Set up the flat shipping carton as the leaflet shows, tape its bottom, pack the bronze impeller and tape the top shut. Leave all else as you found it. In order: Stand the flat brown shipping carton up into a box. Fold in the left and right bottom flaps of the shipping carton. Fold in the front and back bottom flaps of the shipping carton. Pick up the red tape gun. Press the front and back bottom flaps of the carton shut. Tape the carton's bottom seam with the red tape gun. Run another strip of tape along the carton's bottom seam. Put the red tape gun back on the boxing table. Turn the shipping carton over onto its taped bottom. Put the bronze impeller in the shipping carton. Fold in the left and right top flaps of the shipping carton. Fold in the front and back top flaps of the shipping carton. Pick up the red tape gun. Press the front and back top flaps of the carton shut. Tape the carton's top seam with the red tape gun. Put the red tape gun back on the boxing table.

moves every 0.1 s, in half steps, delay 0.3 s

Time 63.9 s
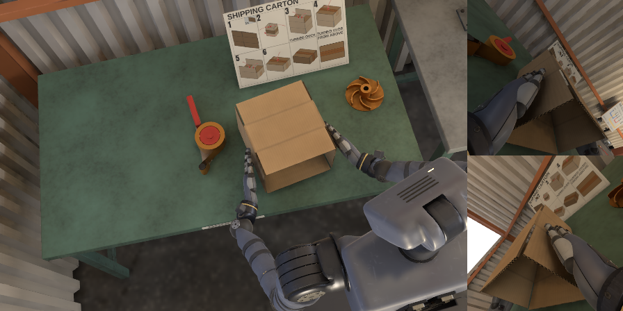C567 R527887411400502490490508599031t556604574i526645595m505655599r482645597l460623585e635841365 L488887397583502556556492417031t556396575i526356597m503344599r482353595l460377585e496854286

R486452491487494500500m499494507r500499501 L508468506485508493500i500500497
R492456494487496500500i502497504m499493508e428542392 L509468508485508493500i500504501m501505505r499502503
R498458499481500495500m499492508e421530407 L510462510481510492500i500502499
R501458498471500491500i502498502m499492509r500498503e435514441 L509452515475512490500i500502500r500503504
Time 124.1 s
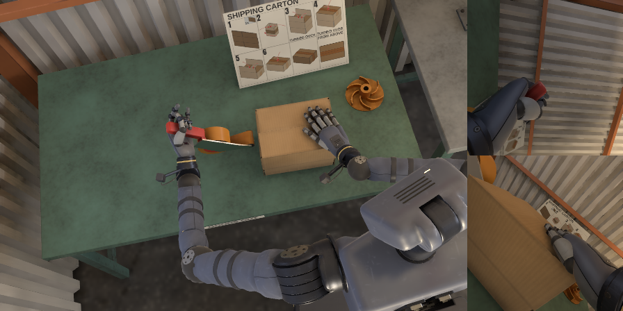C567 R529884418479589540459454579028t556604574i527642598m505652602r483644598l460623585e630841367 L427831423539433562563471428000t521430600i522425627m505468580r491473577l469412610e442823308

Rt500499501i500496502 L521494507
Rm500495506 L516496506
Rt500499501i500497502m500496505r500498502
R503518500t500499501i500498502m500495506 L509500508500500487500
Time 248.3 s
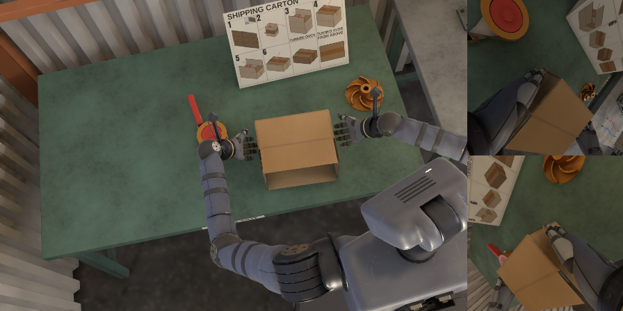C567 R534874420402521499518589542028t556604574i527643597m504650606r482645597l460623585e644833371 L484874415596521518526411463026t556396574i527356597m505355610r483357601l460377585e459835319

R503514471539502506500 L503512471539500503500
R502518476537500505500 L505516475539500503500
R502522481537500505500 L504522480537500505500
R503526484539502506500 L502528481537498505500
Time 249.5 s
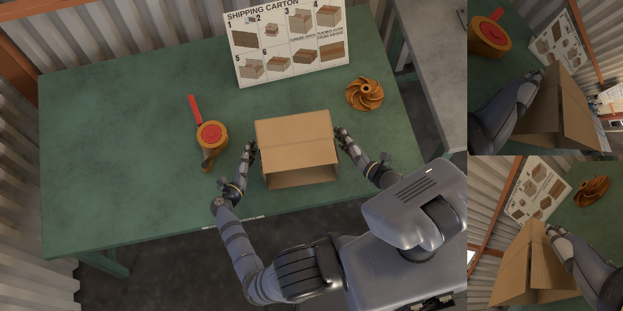C567 R535886407401507511512527596029t556604574i527643597m504653602r482645597l460623585e634853326 L486886402595506532532473409029t556396574i527356597m505347602r483358601l460377585e479851296

R488514490522500502500 L515516494520500504500
R482506493 L521508499512502502500
R480498496 L521498499502502501500
R484486500492500501500 L517486501490500500500r500499498
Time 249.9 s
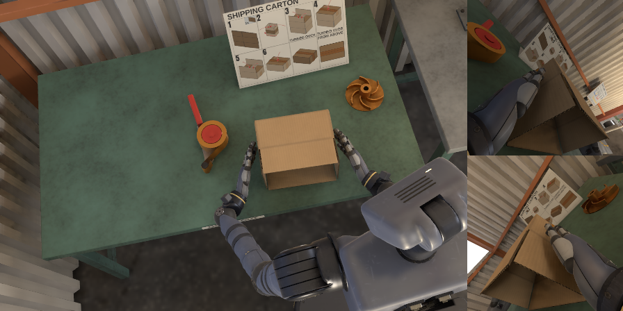C567 R534891404401501512512503599029t556604574i527643597m504653602r482645597l460623585e620855317 L487891399595500533533497406029t556396574i527356597m505347602r483358601l460377585e485852303

R487470500481500498500i500500501 L513472500481500498500r500499498
R493456499471498497500r500498502 L510458500473502496500m500502502r500499498
R494448501466496498500r500497503 L509450502465504495500m500502503r500499497
R495448503461496497500i500498502m500497504r501497504 L508450506463504495500i500501501m500503503r500499497
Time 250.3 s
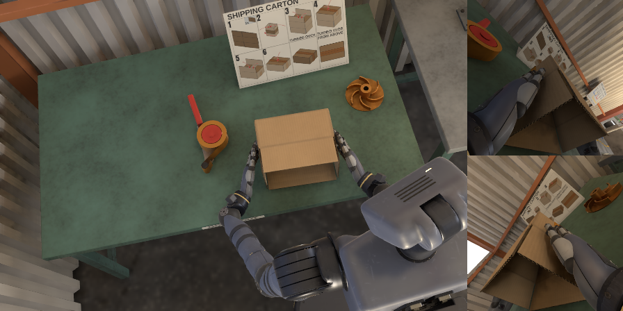C567 R532890404401501514514505599031t556604574i527644596m504656598r482647595l460623585e616855316 L490890399594501534534495406031t556396574i527356596m504345600r483356599l460377585e487853302

R493452505460498498500i500497503r501497504 L508454509461504494500r500499497
R495458506460496498500i500498502m501496505r501496504 L507458511461504494500i500502502m501502502r500499497
R494464508461496497500i500499501m501495506 L507464511461504494500m501504504r500499497e434472498
R492468509460496495500i500499501m501495507r501496504 L507468514461504494500r500500497
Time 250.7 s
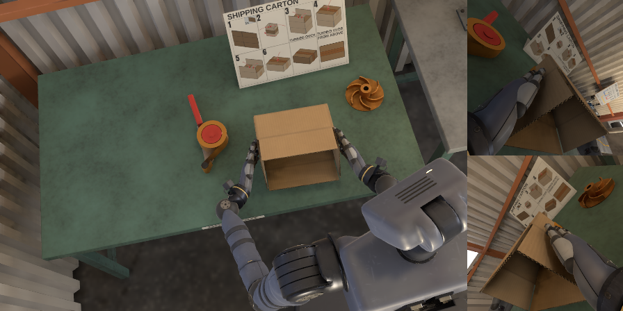C567 R531880405401508513515529595031t556604574i527644596m504656598r482647595l460623585e629854320 L490880400594507533533471410031t556396574i527356596m504345600r482355598l460377585e482852291

R493472512458494497500m500495506r500496504 L506472515459504493500m500505505r500499496
R494476513460494498500r500497504 L506478518461504491500i500502503m500504505r500500497
R494480513460496498500m500494506e515466585 L508482519462504492500i500503503
R493486515460496498500 L508486519461504494500i500503504r500501502
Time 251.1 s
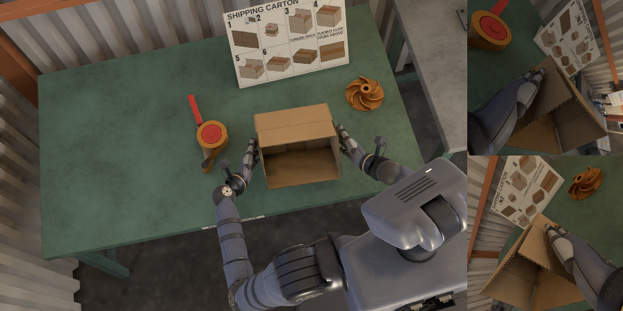C567 R531874407402514511517555582031t556604574i527643597m504655600r483645596l460623585e641850336 L490874402594514530532446423031t556396574i527356595m504345599r482355597l460377585e470847290

R492490519460496498500r501497504 L506492521459504493500m500505507
R492496519460496498500i500500499m501494506 L507498524459504493500i500504504m500506507r500501503
R492500519460496498500m501494506 L507502524459504493500i500503504m500507508
R491504521462496499500m501494507 L507506526462502492500i500504504m500506506r500502503
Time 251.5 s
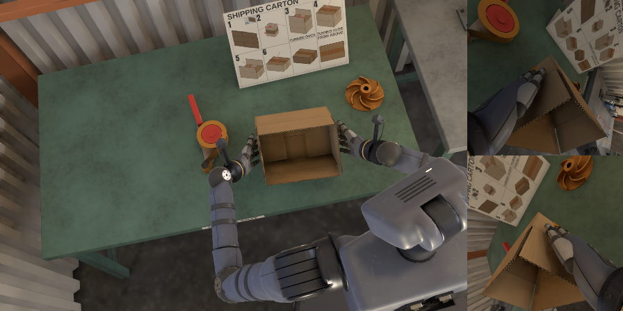C567 R531871411402519506519575563030t556604574i527643597m504654601r482645597l460623585e644844353 L490871406595519525530425441031t556396574i527355595m504344599r482355595l460377585e461842297

R491510524460496501500i500501500m501494507r501497503 L507512526462502492500m500507508r500501502
R491518524459496500500i500500501 L508518528461504491500i500502502m500508508r500500501
R491522524460498498500i500500501m501493508 L508524528461504491500i500503503
R490526525462498499500 L507530529461502491500m499508508r500499499
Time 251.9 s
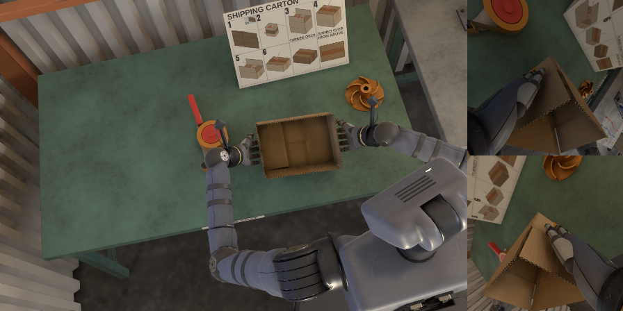C567 R531872416403523500521589539030t556604574i527643596m504654600r482645597l460623585e642839364 L489872411595522520528411465030t556396574i527356597m505345600r482355597l460377585e458838310

R489526522465498502500m500493508r500497504e463488529 L506532528465502492500
R493520518472498503500 L506524521474502494500m499508509r500499498
R500510510482500503500 L503512513484500494500i499503503
R512498502492500504500r500498502 L492498504r500501500
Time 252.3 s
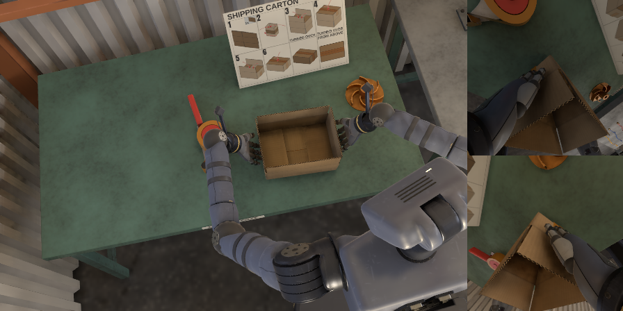C567 R531878422403525493524596513030t556604574i527644597m505654601r483645597l460623585e636836372 L488878417596524513525404492029t556396574i527357597m505346601r482355597l460377585e460833327

R519480495502498501500r500498502 L484482494498500499500r500501501
R519454490508496496500m500495505 L482454490506500505500i500499499m500505505
R513428487515496491500m500495505r499501498 L489428488511498512500i500497498
R506404484519494487500m500504496r499502497 L497404485516498518500i500497497m500495495
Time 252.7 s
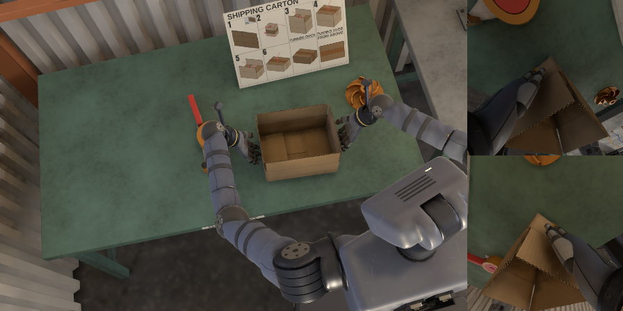C567 R532880424404524490524597503029t556604574i527644597m505651605r483643600l460623585e633834375 L487880419597524510524403502026t556396574i526360600m504350606r482355597l460377585e463829336

R501390480520494485500m500506493 L504392483515498520500m500493493
R500386484517494488500m500505494e510458535 L503386487513500516500i500499498
R503388490512496492500m500503496e506456536 L499388492510500510500i501498497
R508392496 L494390498506500505500i501498497
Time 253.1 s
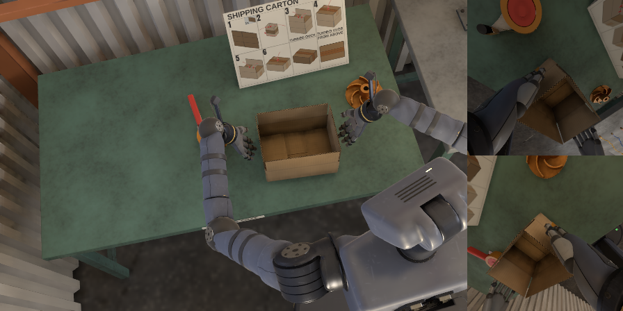C567 R535863421406533490531594515027t556604574i527644597m505649607r482644598l460623585e639829378 L485863417593533513534406493027t556396574i526357598m504351607r482355597l460377585e456829329

R510404500501498498500 L491404498
R509430502 L490430500
R504458501 L494458501
R501482498 L497482500
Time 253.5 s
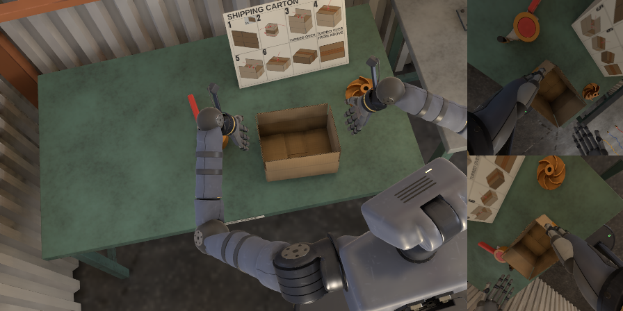C567 R536840419408539491536591522030t556604574i527644597m505653602r482645597l460623585e640821385 L484840415591539516541410488028t556396574i527359600m504347603r482355597l460377585e450824326

R500494500 L500494500
hold
hold
Rt501500500i500499500
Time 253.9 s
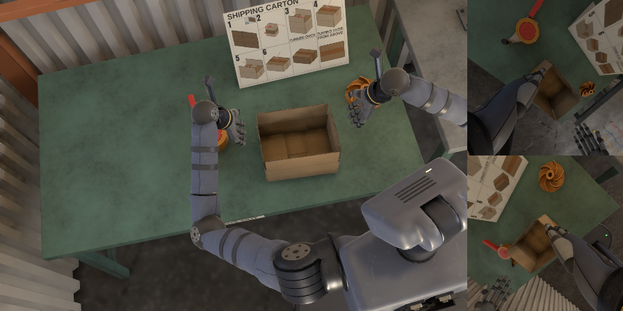C567 R537832419408539490536590523030t556604574i527644597m505653602r482645597l460623585e640817388 L483832415591539516541409488028t556396574i527359600m504347603r482355597l460377585e448820328

Rt514488507i499494507m500496504r501497504
Rt522462524i499486514m501484514r502467521l501487511
Rt509432541i498471523m501470520r505418514l508449518
Rt471412544i498470520m502466518r507403474l517422494
Rt441418527m501469510r506432452l516433466
Rt452448509i499489505r503476456l517469458
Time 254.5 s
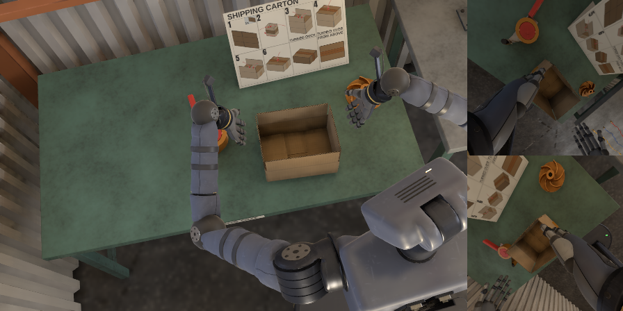C567 R537832419408539490536591523036t569592582i526638604m505648607r483637605l460621588e640817388 L483832415591538516540409488028t556396574i527359600m504347603r482355597l460377585e448820329

Rt470475498l507495478
Rr500500493l501500493
Rt493506500i500494501m500493500l500500497
R502504504503496500500t497511501i500488501m500487500
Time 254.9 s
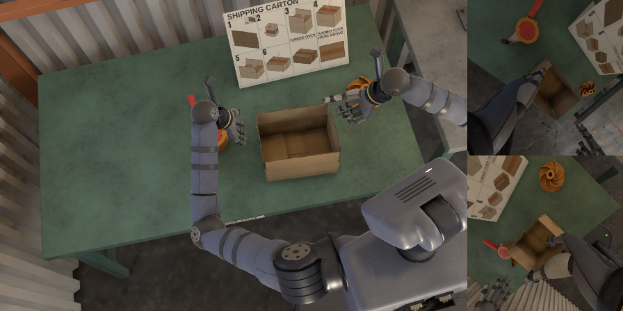C567 R537832419408539490536591523096t527497626i524608623m506609625r490540573l478539568e640817388 L483832415591538516540409488028t556396574i527359600m504347603r482355597l460377585e448820329

R507510511505492497500t499512501i500487501m500488500
R512518520511486493500t500504500i500495500m500495500
R516526528516480490500t500504500i500496500m500495500
R519534534519474487500t500506500i500497500r500500499l501501499
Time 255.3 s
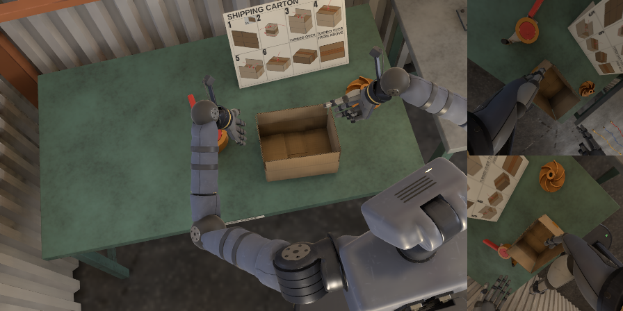C567 R537832420409539489536590524089t515496625i524600625m506600625r490540567l478539560e640817388 L483832415591538516540409488028t556396574i527359600m504347603r482355597l460377585e448820329

R522536536520472485500t500500499i500499500m500499500l501500500
R522538539521472487500t500506500i500497500m500497500l501500500
R522538539521472487500t500498500i500499500m500499500
R524538538521472487500t500499500m500499500
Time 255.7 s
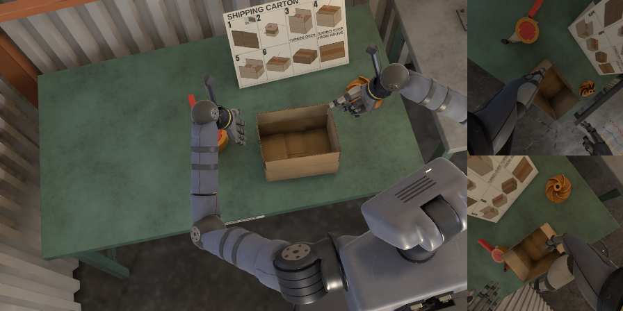C567 R540838425414547481537585538074t515503625i524592625m506592625r490540566l478539560e641815388 L483832415591538516540409488028t556396574i527359600m504347603r482355597l460377585e448820329

R524536538521472487500i500501500
R521536538521472487500
R521536538523472485500
R519538537523470485500
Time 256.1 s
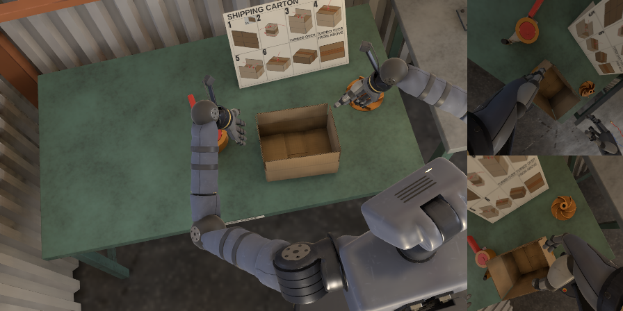C567 R546847433424559472535573558071t515504625i524590625m506590625r490540566l479539560e641813390 L483832415591538516540409488028t556396574i527359600m504347603r482355597l460377585e448820329

R522538536521470487500
R520538535521472487500
R521536538521472487500e495492506
R519536537521472487500e495492506
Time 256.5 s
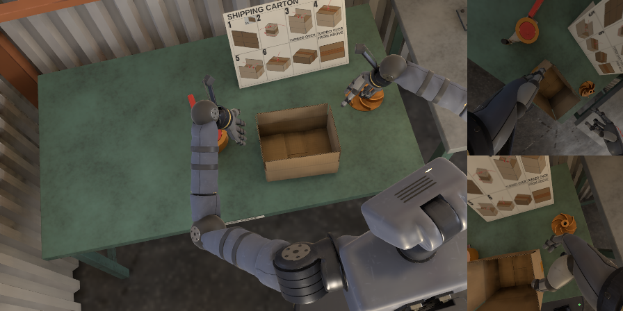C567 R551855441438571467528559576072t515503624i524591625m506591625r490540566l479539560e640812391 L483832415591538516540409488028t556396574i527359600m504347603r482355597l460377585e448820329

R520538535521472487500
R520538535521472487500
R520538535524472486500
R520538535524472486500
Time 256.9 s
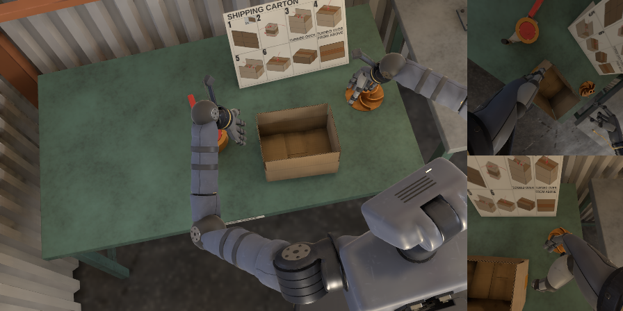C567 R556864449453582467515545588072t515503624i524591625m506591625r490540566l479539560e639811392 L483832415591538516540409488028t556396574i527359600m504347603r482355597l460377585e448820329

R522540533521472487500
R522538533521472487500
R522538533521472487500
R520538535521472487500
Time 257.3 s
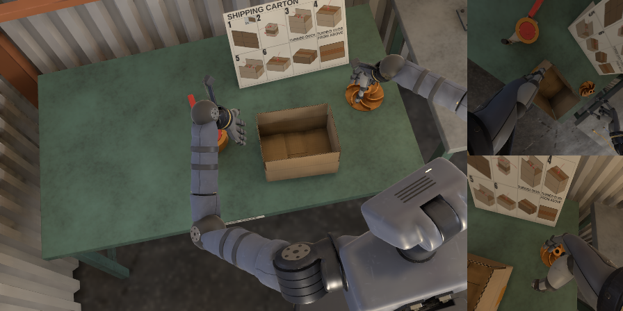C567 R561873456469591472499529596072t515503624i524591625m506591625r490540566l479539560e637811392 L483832415591538516540409488028t556396574i527359600m504347603r482355597l460377585e448820329

R522538533521470487500
R520540532521470487500
R520538532521472487500
R520534529520476488500
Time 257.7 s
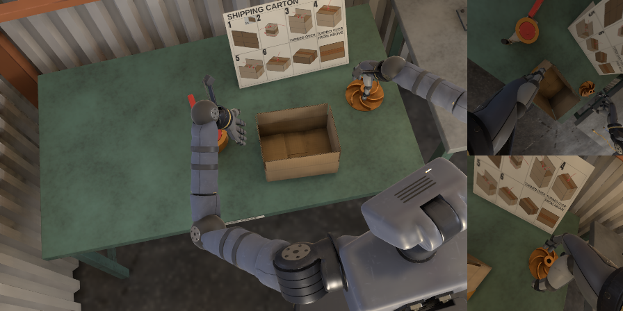C567 R566881464484597481480515597072t515503624i524591625m506591625r490540566l479539560e634813392 L483832415591538516540409488028t556396574i527359600m504347603r482355597l460377585e448820329

R517528524518480491500
R511520515512486495500
R506512508507492495500
R502506504
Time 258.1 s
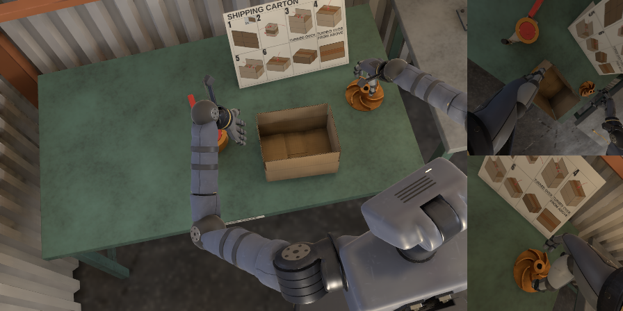C567 R571889471496600494461504592072t515503624i524591625m506591625r490540566l479539560e630814392 L483832415591538516540409488028t556396574i527359600m504347603r482355597l460377585e448820329

hold
hold
R500510500500504500500t500502500i500498500m500498500
R503524500500510500500t500506500i500495500m500495500
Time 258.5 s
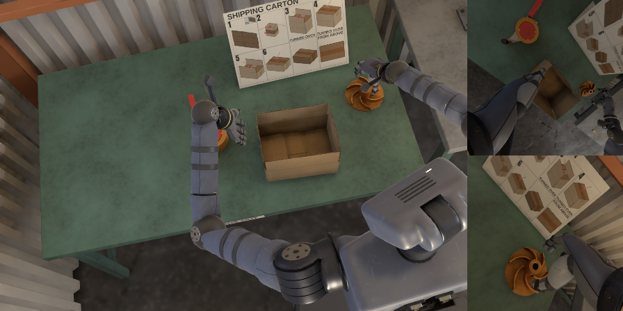C567 R573892474500600500455500589072t515503624i524591625m506591625r490540566l479539560e628815392 L483832415591538516540409488028t556396574i527359600m504347603r482355597l460377585e448820329

R501538498500514500500
R502544501500516500500t500505500i500495500m500495500
R499542502502510501500t500505500i500495500m500495500
R500536500t500505500i500495500m500495500
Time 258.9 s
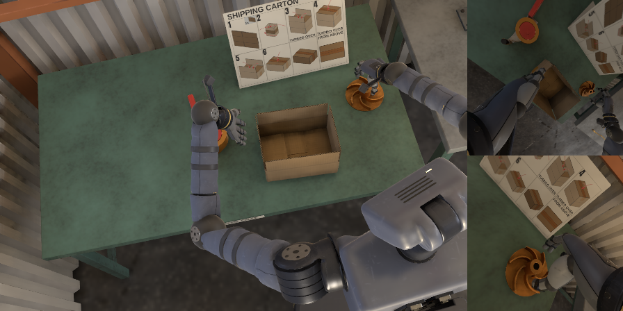C567 R573895474500600500458500591069t515505624i524589625m506589625r490540566l479539560e627816392 L483832415591538516540409488028t556396574i527359600m504347603r482355597l460377585e448820329

R500526500500502500500t500505500i500495500m500495500
R502518501t500504500i500495500m500495500
Rt500504500i500495500m500495500
Rt500504500i500495500m500495500
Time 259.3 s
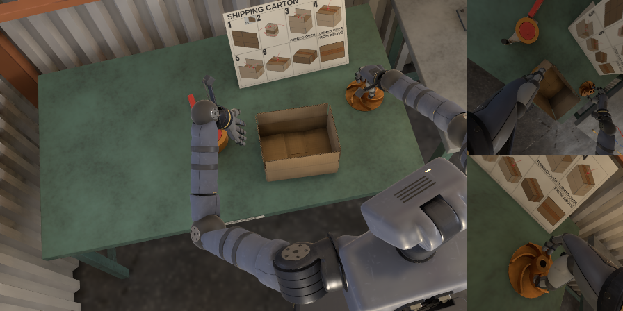C567 R573903474500600500464500593056t515511624i524582625m506582625r490540566l479539560e620820390 L483832415591538516540409488028t556396574i527359600m504347603r482355597l460377585e448820329

R500500500t500504500i500495500m500495500
Rt500504500i500495500m500495500
Rt500504500i500495500m500495500
Rt500504500i500495500m500495500
